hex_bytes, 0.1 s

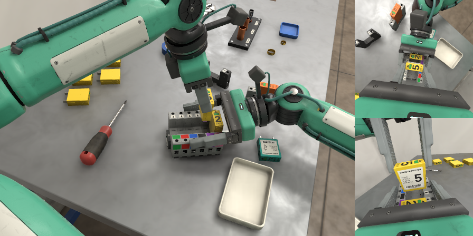R 51 488 430, -97 22 -11, -11 0 99, 90. L 68 412 437, 30 95 4, 11 0 -99, 44. Camera 544, 3 74 68, 100 -4 0

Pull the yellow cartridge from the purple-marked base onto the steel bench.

8008008018008008007537BA74E7DC7FD7387FD9C4
